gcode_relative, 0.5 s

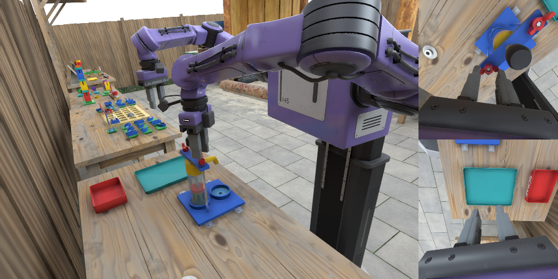R 497 -308 308, 0 0 -100, 94 35 0, 30. L 446 -19 229, 0 0 -100, -74 -67 0, 30. Base. Camera 616 547 525, -30 -86 -41, -92 37 -10

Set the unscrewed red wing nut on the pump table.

T2 G91 G1 X0.3 Y-0.5 Z-3.2 A0.1 B0.1 C-53.5 S30.0
